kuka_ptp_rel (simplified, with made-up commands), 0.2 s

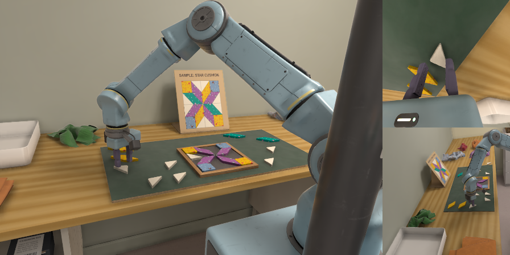R joints -18 54 29 87 -46 55 9, 537 335 41, -1 0 -100, -57 82 0, 36. Torso joints 435. Base. Camera -214 424 405, 87 -37 -32, -38 -92 4

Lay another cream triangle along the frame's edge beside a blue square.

PTP_REL {A1 0.06, A2 0.52, A3 -0.25, A4 0.10, A5 -0.09, A6 -0.74, A7 0.26}
